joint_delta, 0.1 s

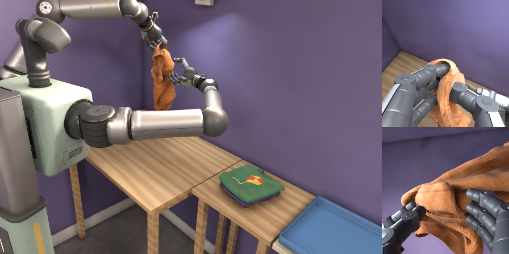R joints 98 60 -101 93 18 39 -79, 659 -141 440, 30 94 14, 4 14 -99, 59, tips 0 -38 145, 23 39 147, 0 39 147, -23 38 147. L joints 152 -9 -120 67 -68 24 -98, 649 -65 533, 74 4 -67, 8 -100 3, 0, tips 0 5 143, 23 -2 144, 0 -13 147, -23 -3 144. Torso joints 673. Base. Camera -514 -851 788, 80 41 -43, 48 -87 6

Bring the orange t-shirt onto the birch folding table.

R433486529495584487507494t500503500i500497500m500497500r500497500 L500500500500500500500500t500493496i500500500m500511496r500500499 B500500500
